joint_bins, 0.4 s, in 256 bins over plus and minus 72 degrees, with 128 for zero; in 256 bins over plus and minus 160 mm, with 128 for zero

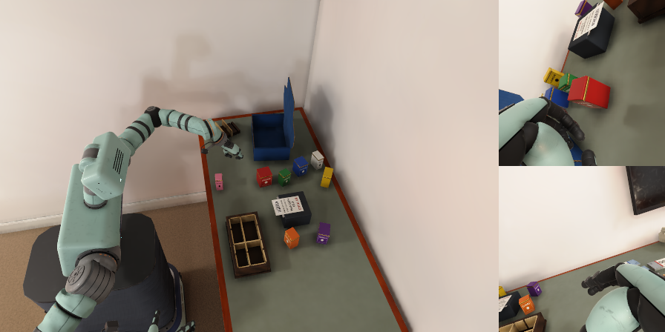R joints -44 50 86 138 138 -60 69, 313 -389 1040, 43 77 -46, 87 -49 0, 81, tips 13 -10 103, 18 89 104, 3 90 105. L joints 59 77 -32 111 87 -81 39, 586 302 868, 10 22 -97, -89 46 1, 7, tips 15 -25 90, 15 -53 92, 6 -36 62. Torso joints 126. Base. Camera 452 -696 1956, 13 65 -75, 98 -20 0

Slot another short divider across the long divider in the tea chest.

128 128 128 128 128 128 128 255 128 128 128 128 128 128 128 128 128 113 142 138 112 141 144 124 22 128 128 128 128 128 128 128 128 128 128 128 128 128
